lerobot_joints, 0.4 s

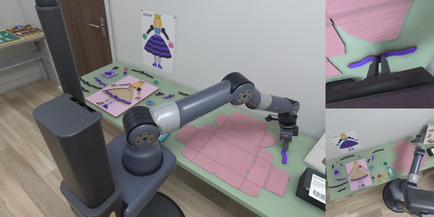R joints 35 80 31 -16 58 56, 603 -451 24, 3 -31 -95, 100 10 0, 10. Torso joints 493. Base. Camera -304 -357 763, 64 46 -61, 60 -80 2
{"j1.pos": 35.5, "j2.pos": 79.8, "j3.pos": 30.5, "j4.pos": -16.0, "j5.pos": 58.5, "j6.pos": 56.0, "grip.pos": 9, "t1.pos": 493.2, "forward.pos": 0.0, "left.pos": 0.0, "turn_left.pos": 0.0}

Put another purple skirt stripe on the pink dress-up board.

{"j1.pos": 34.6, "j2.pos": 72.8, "j3.pos": 37.3, "j4.pos": -15.2, "j5.pos": 58.7, "j6.pos": 55.0, "grip.pos": 0, "t1.pos": 493.3, "forward.pos": 0.0, "left.pos": 0.0, "turn_left.pos": 0.0}
